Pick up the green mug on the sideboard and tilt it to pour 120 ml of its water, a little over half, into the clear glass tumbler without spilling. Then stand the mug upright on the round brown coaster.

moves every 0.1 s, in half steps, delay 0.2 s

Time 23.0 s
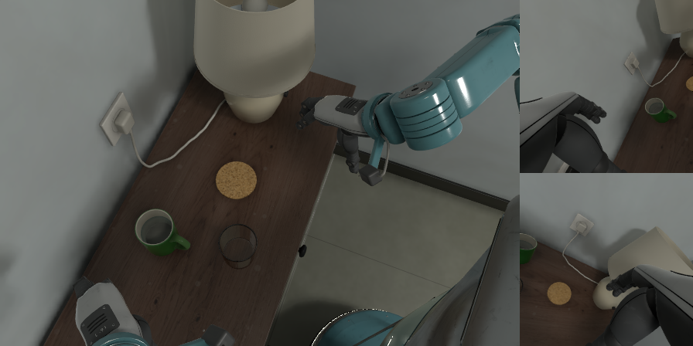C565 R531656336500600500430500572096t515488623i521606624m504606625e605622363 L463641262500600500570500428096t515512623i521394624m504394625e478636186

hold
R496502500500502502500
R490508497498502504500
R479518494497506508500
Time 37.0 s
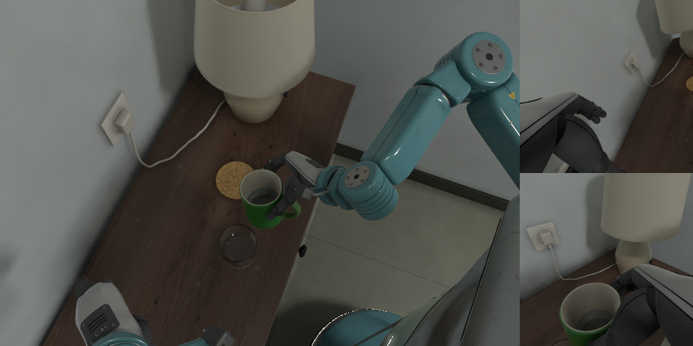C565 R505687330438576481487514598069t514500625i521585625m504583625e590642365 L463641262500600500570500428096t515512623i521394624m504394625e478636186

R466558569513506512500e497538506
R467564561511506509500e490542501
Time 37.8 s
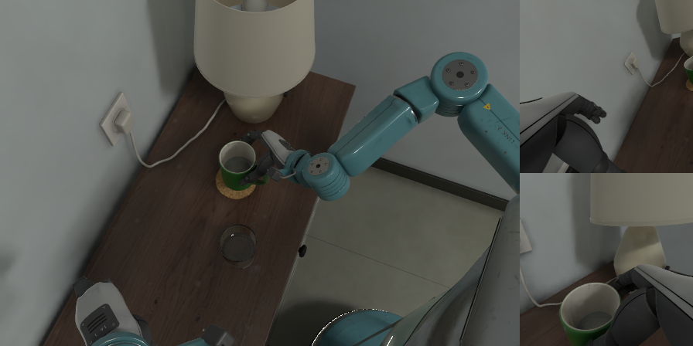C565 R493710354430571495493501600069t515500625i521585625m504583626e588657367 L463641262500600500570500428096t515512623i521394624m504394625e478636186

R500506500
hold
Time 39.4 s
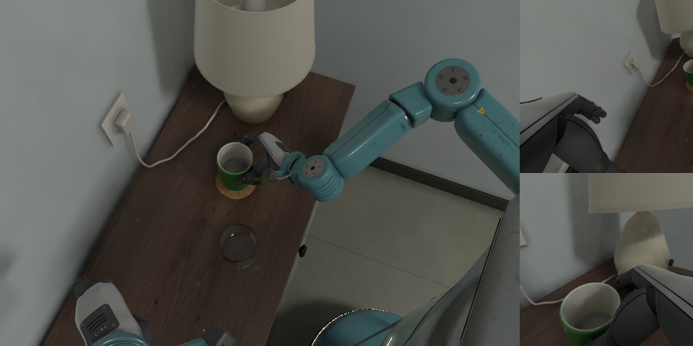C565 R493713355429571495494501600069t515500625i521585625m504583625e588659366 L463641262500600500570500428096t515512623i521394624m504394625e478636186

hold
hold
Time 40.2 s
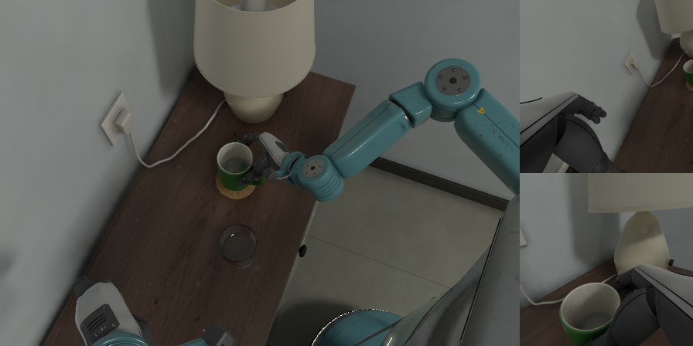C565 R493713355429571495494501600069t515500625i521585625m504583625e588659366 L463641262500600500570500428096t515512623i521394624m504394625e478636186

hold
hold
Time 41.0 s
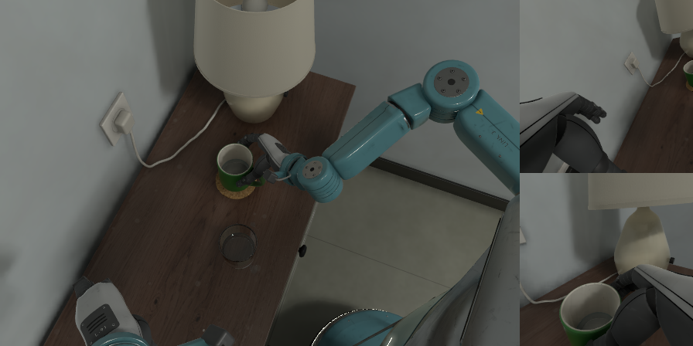C565 R493716355429571495494501600069t515500624i521585625m504583626e587661366 L463641262500600500570500428096t515512623i521394624m504394625e478636186

R500506500
R502504500500500498500
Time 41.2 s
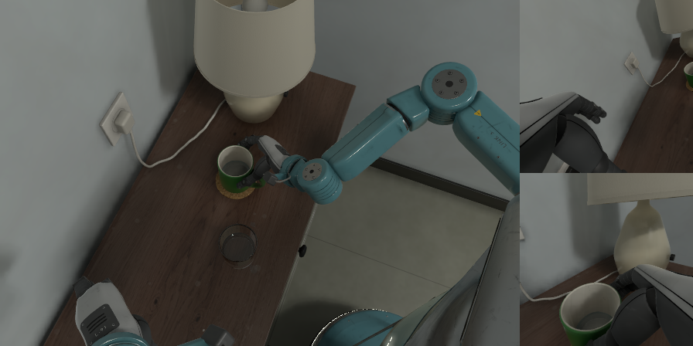C565 R493718355429571495494501600069t515500624i521585625m504583626e587662366 L463641262500600500570500428096t515512623i521394624m504394625e478636186

R502502500
hold
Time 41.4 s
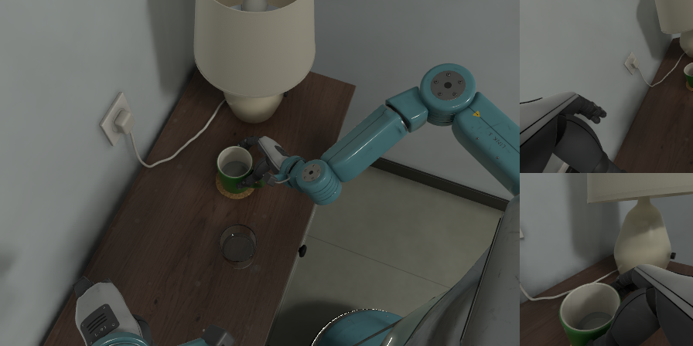C565 R492718355429570495494501600069t515500624i521585625m504583625e587662366 L463641262500600500570500428096t515512623i521394624m504394625e478636186

R500502500
hold
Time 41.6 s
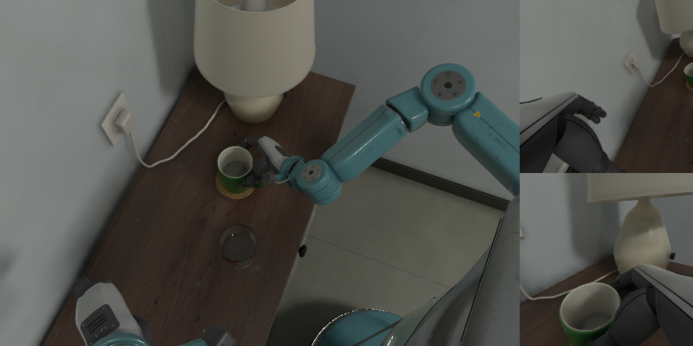C565 R493718355430571495494500600069t515500624i521585625m504583625e587662366 L463641262500600500570500428096t515512623i521394624m504394625e478636186

hold
R500504500t501516500i499490499m500494499
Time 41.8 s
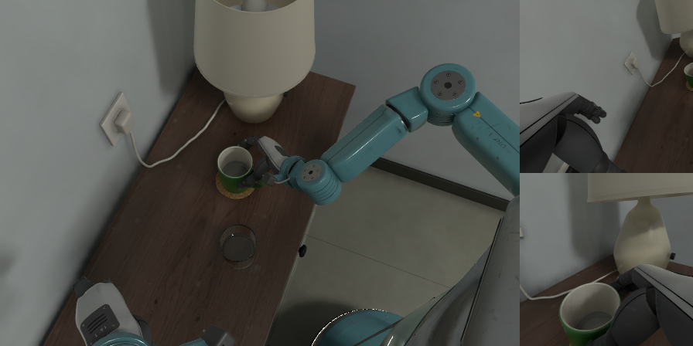C565 R493718355430571495494500600069t515499624i521585625m504583625e587662366 L463641262500600500570500428096t515512623i521394624m504394625e478636186

Rt499500500i500499500m500499500
Rt500499500i500501500m500501500
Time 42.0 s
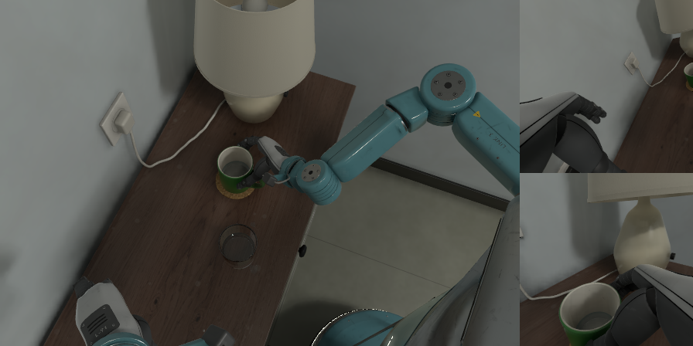C565 R493718355430571495494500600069t515499624i521585625m504583625e587662366 L463641262500600500570500428096t515512623i521394624m504394625e478636186

Rt500499500i500502500m500502500
Rt500499500i500502500m500503500
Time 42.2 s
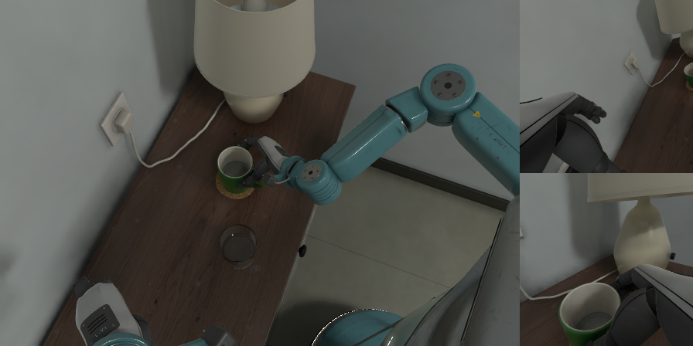C565 R493718355430571496494500600072t515497624i521585625m504583625e587662366 L463641262500600500570500428096t515512623i521394624m504394625e478636186

Rt500498500i500503500m500503500
Rt500493499i500512500m500513500
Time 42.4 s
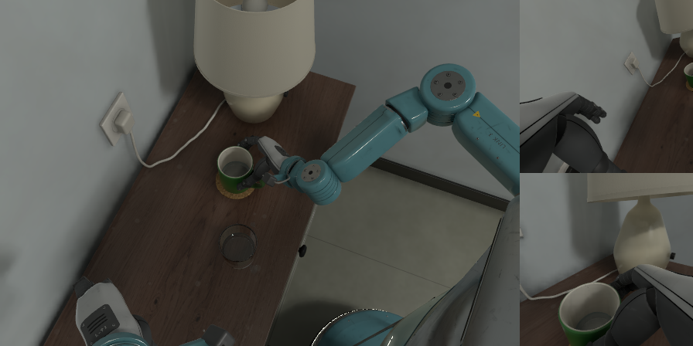C565 R493719355430571495494500600074t516496624i521587625m504585625e587662366 L463641262500600500570500428096t515512623i521394624m504394625e478636186

Rt500492499i500514500m500518500
hold
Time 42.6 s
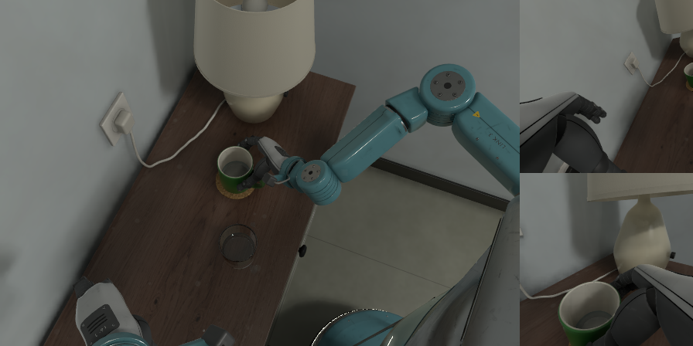C565 R493719355430571495494501600077t516495624i521588625m504587625e587662366 L463641262500600500570500428096t515512623i521394624m504394625e478636186

hold
Rt500501500i500503499
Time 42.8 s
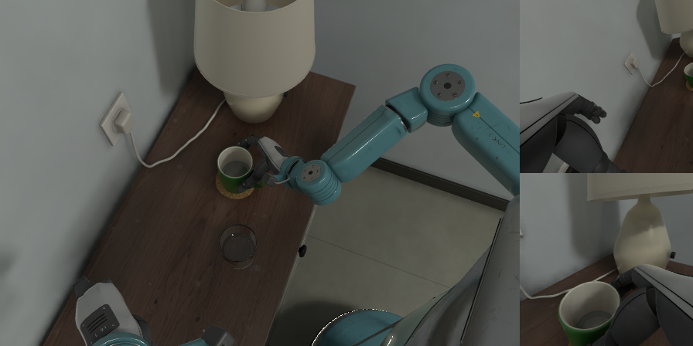C565 R493719355430571495494501600095t516489623i521600626m504599626e587662366 L463641262500600500570500428096t515512623i521394624m504394625e478636186

Rt500502501m500501500
hold
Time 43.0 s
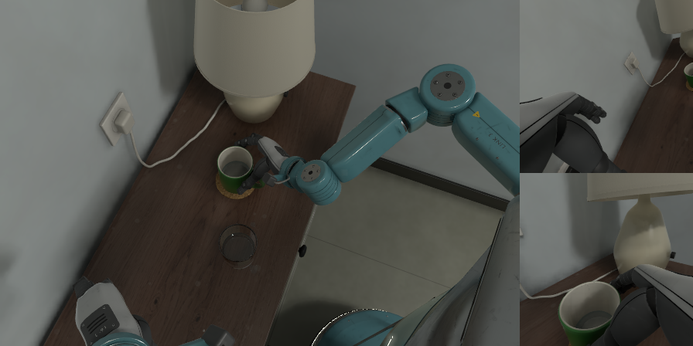C565 R493719355430571495494501600096t515488623i521602625m504604625e587662366 L463641262500600500570500428096t515512623i521394624m504394625e478636186

Ri500501500
hold
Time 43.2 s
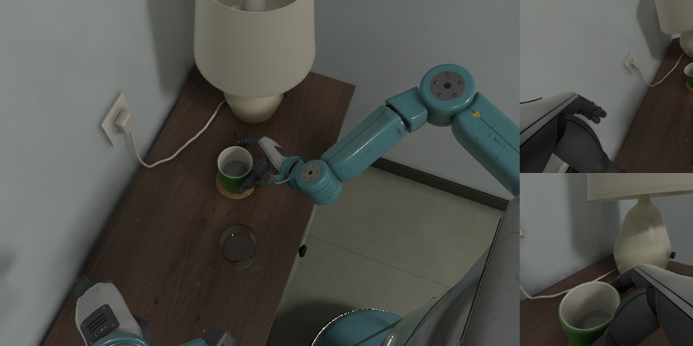C565 R493719355430571495494501600096t515489623i521603625m504604625e587662366 L463641262500600500570500428096t515512623i521394624m504394625e478636186

hold
hold
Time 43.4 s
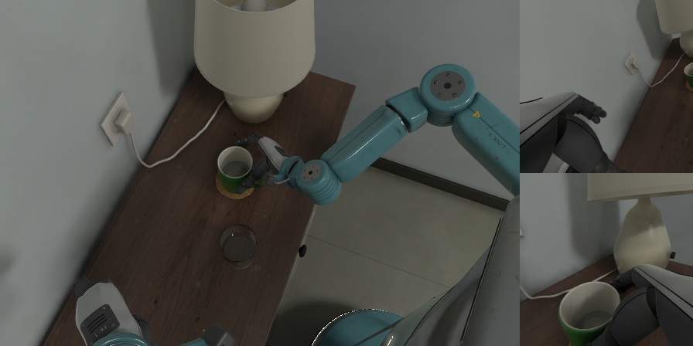C565 R493719355430571495494501600096t515490624i521604624m504604625e587662366 L463641262500600500570500428096t515512623i521394624m504394625e478636186

hold
R504496500
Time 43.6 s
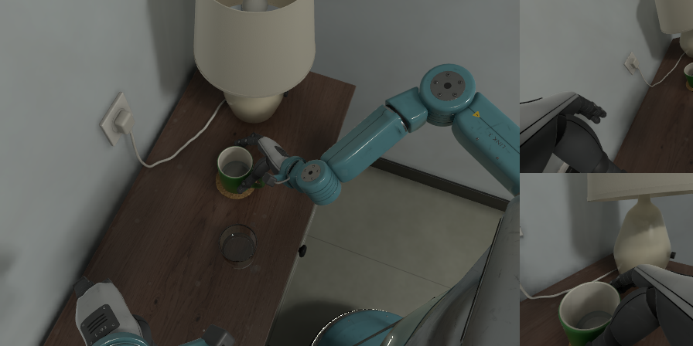C565 R493719355430571495494501600096t515490624i521604625m504604625e587662366 L463641262500600500570500428096t515512623i521394624m504394625e478636186

R510490501
R520480502
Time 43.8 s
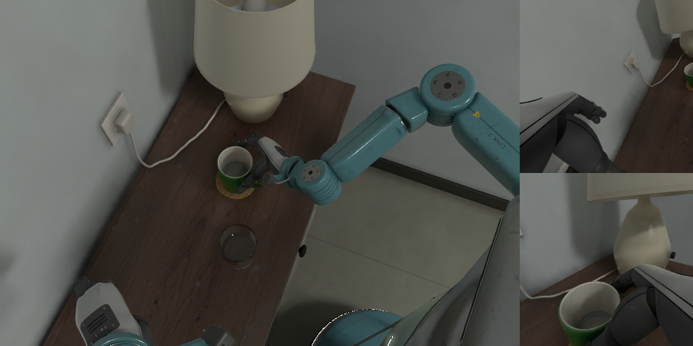C565 R493719355430571495494501600096t515490624i521604625m504604625e587662366 L463641262500600500570500428096t515512623i521394624m504394625e478636186

R532466502
R546452503
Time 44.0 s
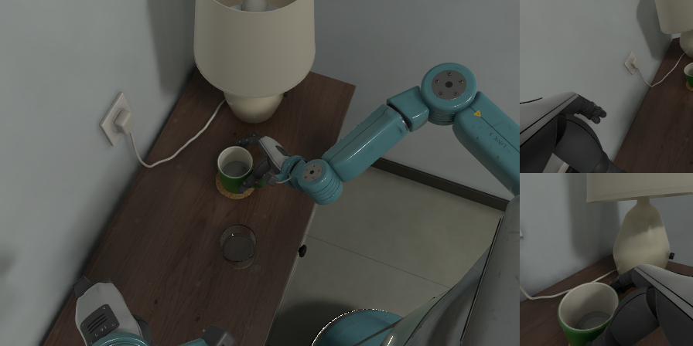C565 R494717355430571495494501600096t515490624i521604625m504604625e589661367 L463641262500600500570500428096t515512623i521394624m504394625e478636186

R558442505
R560438505e554454522
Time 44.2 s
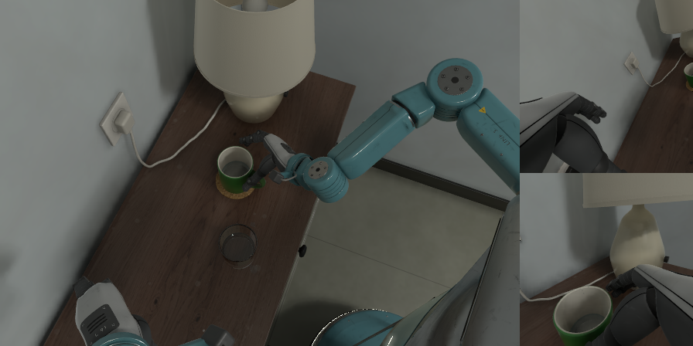C565 R498713355430571495494501600096t515490624i521604625m504604625e593658369 L463641262500600500570500428096t515512623i521394624m504394625e478636186

R556442502500500500500e552456518
R544456501
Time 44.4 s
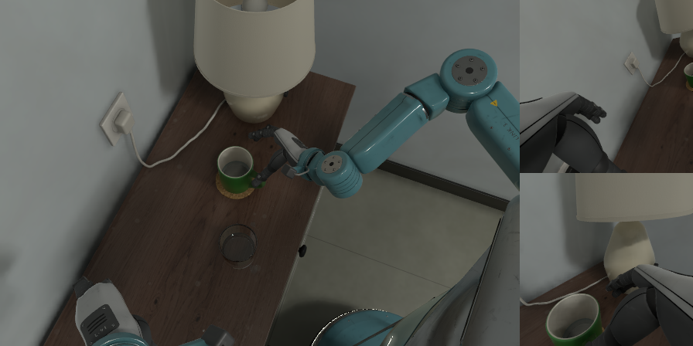C565 R504707356430571495494501600096t515490624i521604625m504604625e599653372 L463641262500600500570500428096t515512623i521394624m504394625e478636186

R530470501
R516484502
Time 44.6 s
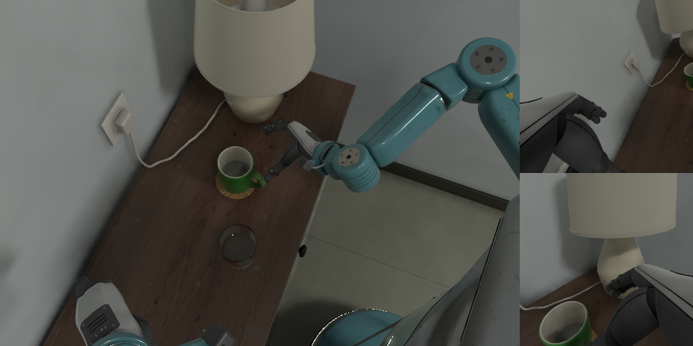C565 R510701356429571495494501600096t515490624i521604625m504604625e603650373 L463641262500600500570500428096t515512623i521394624m504394625e478636186

R506494501
hold
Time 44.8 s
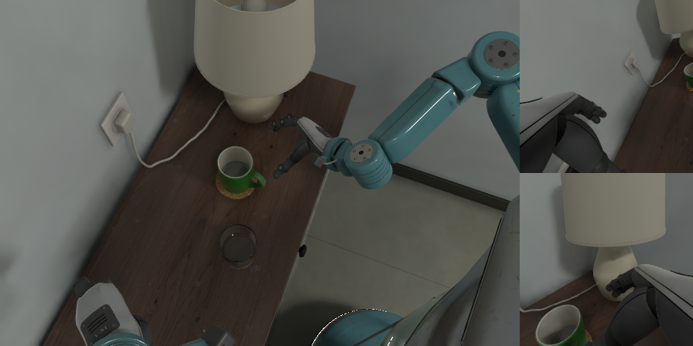C565 R513699356430571495494501600096t515490624i521604625m504604625e605649374 L463641262500600500570500428096t515512623i521394624m504394625e478636186

hold
hold
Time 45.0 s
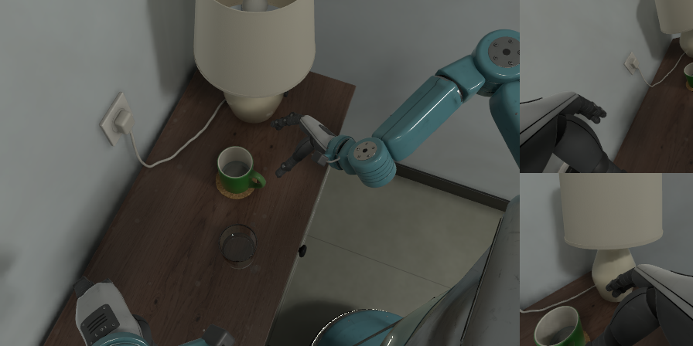C565 R513698356430571495494501600096t515490624i521604625m504604625e605648374 L463641262500600500570500428096t515512623i521394624m504394625e478636186

hold
hold
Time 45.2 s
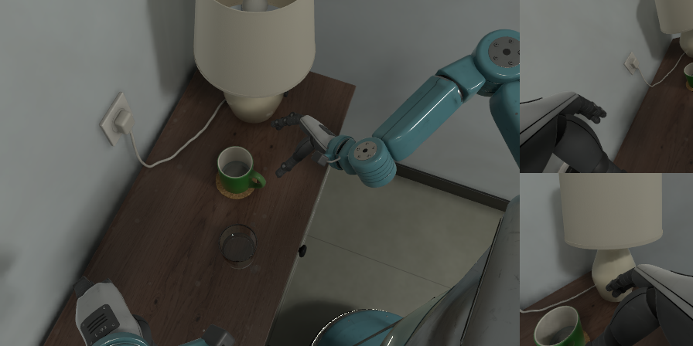C565 R513698356430571495494501600096t515490624i521604625m504604625e605648374 L463641262500600500570500428096t515512623i521394624m504394625e478636186

hold
hold
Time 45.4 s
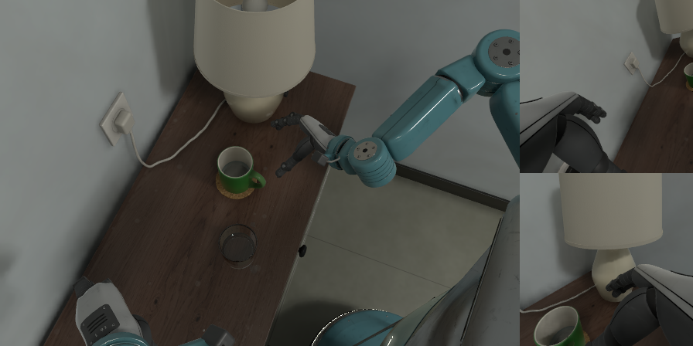C565 R513698356430571495494501600096t515490624i521604625m504604625e605648374 L463641262500600500570500428096t515512623i521394624m504394625e478636186

hold
hold
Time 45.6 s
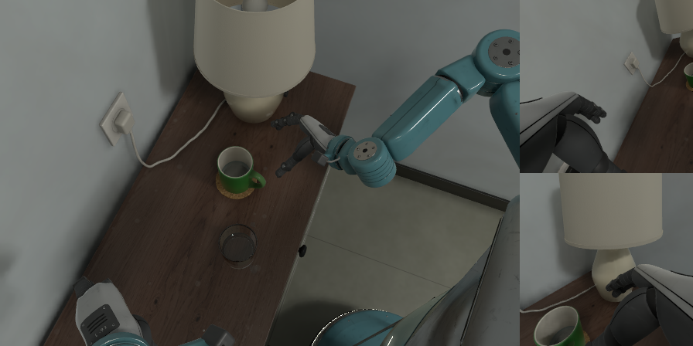C565 R513698356430571495494501600096t515490624i521604625m504604625e605648374 L463641262500600500570500428096t515512623i521394624m504394625e478636186

hold
hold
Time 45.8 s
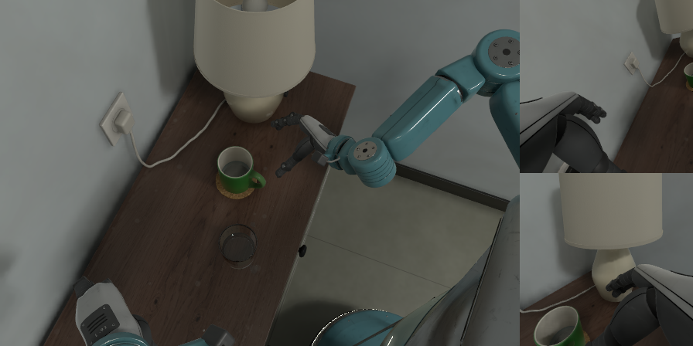C565 R513698356430571495494501600096t515490624i521604625m504604625e605649374 L463641262500600500570500428096t515512623i521394624m504394625e478636186

hold
hold
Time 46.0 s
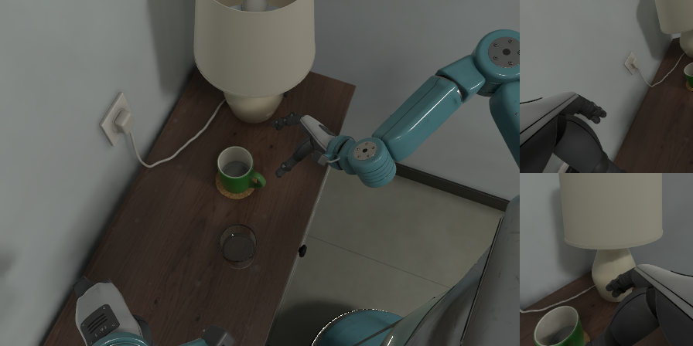C565 R513698356430571495494501600096t515490624i521604625m504604625e605649374 L463641262500600500570500428096t515512623i521394624m504394625e478636186

hold
hold
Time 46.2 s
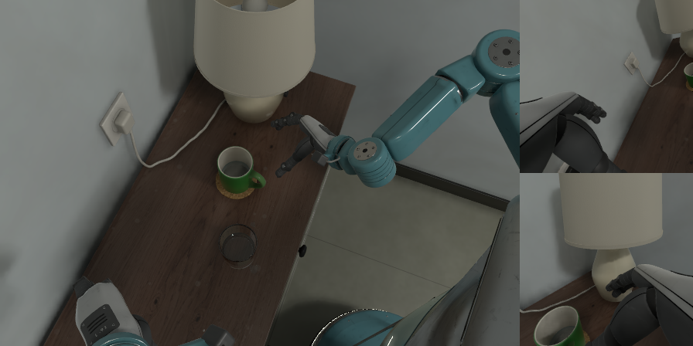C565 R513698356430571495494501600096t515490624i521604625m504604625e605649374 L463641262500600500570500428096t515512623i521394624m504394625e478636186

hold
hold
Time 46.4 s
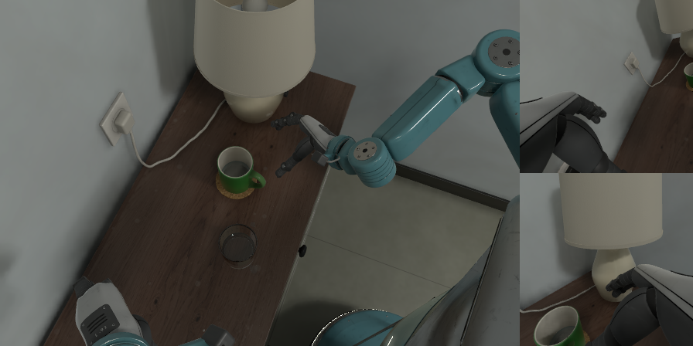C565 R513698356430571495494501600096t515490624i521604625m504604625e605649374 L463641262500600500570500428096t515512623i521394624m504394625e478636186

done
